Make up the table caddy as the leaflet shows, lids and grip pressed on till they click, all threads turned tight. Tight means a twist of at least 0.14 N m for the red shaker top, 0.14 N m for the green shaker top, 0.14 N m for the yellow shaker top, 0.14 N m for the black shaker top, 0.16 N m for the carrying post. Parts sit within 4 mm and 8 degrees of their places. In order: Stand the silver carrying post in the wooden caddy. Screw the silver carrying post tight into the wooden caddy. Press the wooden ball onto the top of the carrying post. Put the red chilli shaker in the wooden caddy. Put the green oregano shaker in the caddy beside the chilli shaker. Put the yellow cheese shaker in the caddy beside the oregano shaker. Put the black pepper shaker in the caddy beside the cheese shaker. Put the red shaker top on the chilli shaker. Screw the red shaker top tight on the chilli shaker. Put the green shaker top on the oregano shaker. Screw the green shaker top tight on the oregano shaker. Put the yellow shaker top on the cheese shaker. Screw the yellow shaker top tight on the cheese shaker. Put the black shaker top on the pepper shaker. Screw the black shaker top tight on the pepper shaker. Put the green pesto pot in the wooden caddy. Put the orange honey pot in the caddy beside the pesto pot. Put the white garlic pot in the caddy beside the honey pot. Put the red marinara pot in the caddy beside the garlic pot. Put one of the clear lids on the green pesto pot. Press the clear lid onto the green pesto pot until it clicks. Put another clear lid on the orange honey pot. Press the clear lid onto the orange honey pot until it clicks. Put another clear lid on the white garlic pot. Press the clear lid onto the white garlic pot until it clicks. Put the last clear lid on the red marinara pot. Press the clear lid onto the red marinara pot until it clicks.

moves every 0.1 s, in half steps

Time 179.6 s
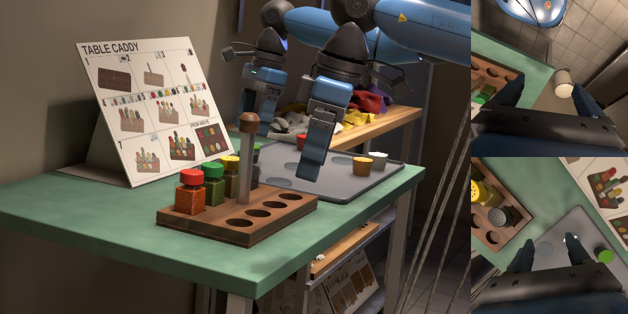C513 R517573645486599490445500584062e599516614 L534559514483598503480500402094e622507496

R507532627510448486500
R507532627511448488500
R507532625512450492500
R506530615512454492500
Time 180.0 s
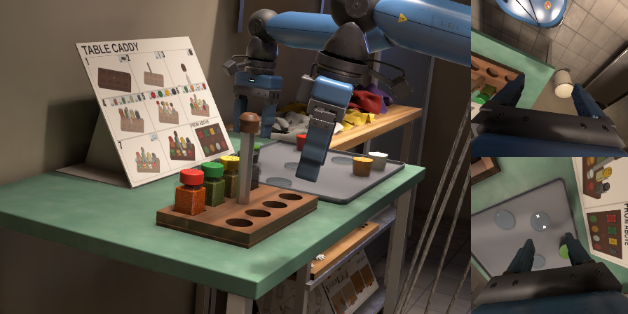C513 R518579669496600494420500560062e586510628 L534559514483598503480500402094e622507496

R506528601513460494500
R503522570510470497500
R501518539506482498500
R499508517
